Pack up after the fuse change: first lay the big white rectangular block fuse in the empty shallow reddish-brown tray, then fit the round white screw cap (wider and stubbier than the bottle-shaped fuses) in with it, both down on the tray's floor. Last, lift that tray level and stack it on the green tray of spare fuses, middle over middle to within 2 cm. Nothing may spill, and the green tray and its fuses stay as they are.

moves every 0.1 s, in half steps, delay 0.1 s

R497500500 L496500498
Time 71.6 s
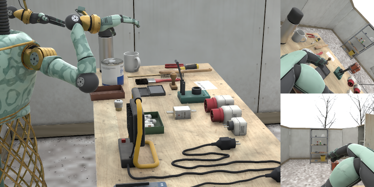C519 R487581667551554568585458470081t513490603i518589604m503590605e457614616 L408590752578511438444468424080t513510603i518411604m503411605e307590755

R504506502
R517518504
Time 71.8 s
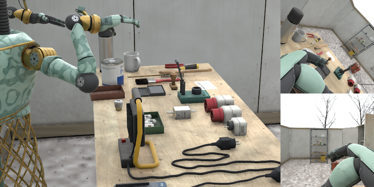C519 R487581668551554568585458470081t513490603i518589604m503590605e457614616 L408590752578511438444468424080t513510603i518411604m503411605e307590755

R532534509494498502500e480520483 L499500498
R549546513487498503500e473510476
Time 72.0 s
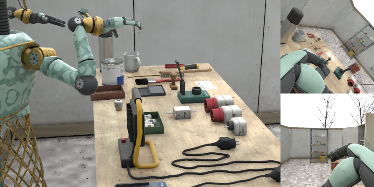C519 R490584668550554567586458470081t513490603i518589604m503590605e456617616 L408590752578511438444468424080t513510603i518411604m503411605e307590755

R560556514483496505500e477506480
R566562517478494506500
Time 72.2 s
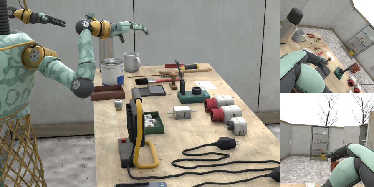C519 R496590670548559564587458474081t513490603i518589604m503590605e453618613 L408590752578511438444468424080t513510603i518411604m503411605e307590755

R569566521476496506500
R571566523476496506500
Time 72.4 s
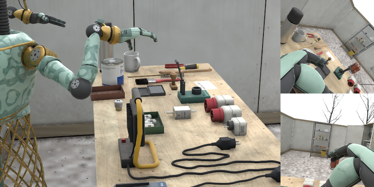C519 R504597672545566560589458480081t513490603i518589604m503590605e451618612 L408590752578511438444468424080t513510603i518411604m503411605e307590755

R571566520476494506500
R570566519474494507500
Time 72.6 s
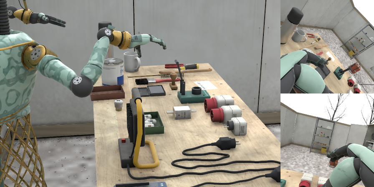C519 R512605674542573554590459485081t513490603i518589604m503590605e452617612 L408590752578511438444468424080t513510603i518411604m503411605e307590755

R568566520474496507500
R568566523476496506500
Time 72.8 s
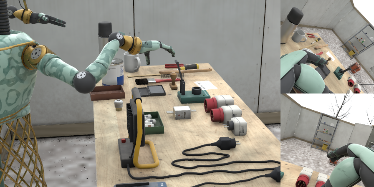C519 R520613676539579548591461491081t513490603i518589604m503590605e454614614 L408590752578511438444468424080t513510603i518411604m503411605e307590755

R564570521476494506500
R558576518474494507500
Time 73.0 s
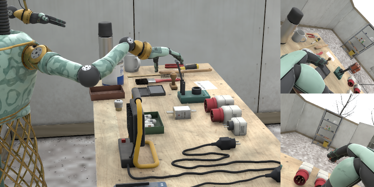C519 R528621678536584541593462497081t513490603i518589604m503590605e458610616 L408590752578511438444468424080t513510603i518411604m503411605e307590755

R549580516476496506500
R539586514477496507500
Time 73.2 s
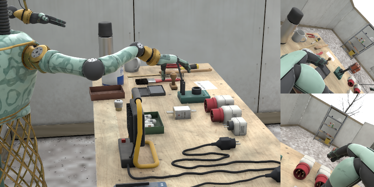C519 R534630680532589533594465502081t513490603i518589604m503590605e461605621 L408590752578511438444468424080t513510603i518411604m503411605e307590755

R528586510478496506500
R514580507483496505500
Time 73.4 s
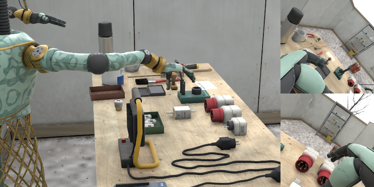C519 R539640681529592526595468507081t513490603i518589604m503590605e464602626 L408590752578511438444468424080t513510603i518411604m503411605e307590755

R504564502489498502500
R498546501494498500500
